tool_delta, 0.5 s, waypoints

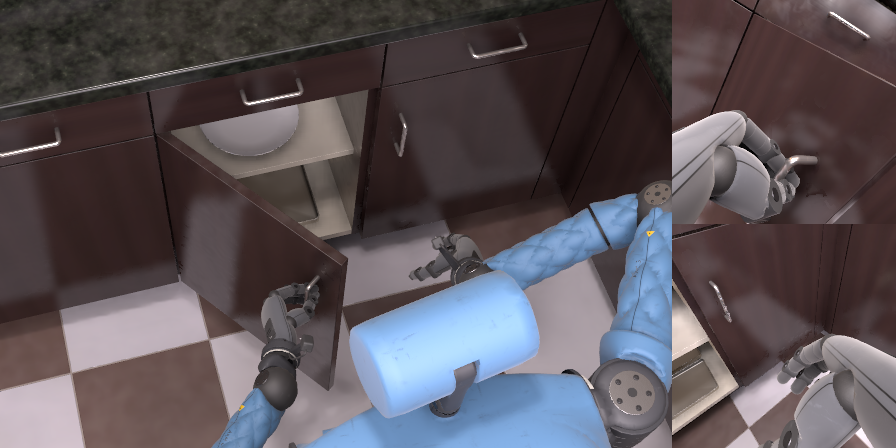R 242 1677 905, -58 78 23, 62 24 75, 63, tips 16 7 124, 27 86 125, 6 87 125, -16 87 121. L 37 1719 857, 66 40 64, 70 0 -72, 0, tips 15 -44 121, 24 -51 124, 6 -51 123, -14 -59 121. Camera 2255, 4 86 50, 100 -5 0

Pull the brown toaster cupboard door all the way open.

R500500500500500500499t500500500i500500500m500500500r500500500 L459491405486503506501t507468481i498520489m500510495r500505498
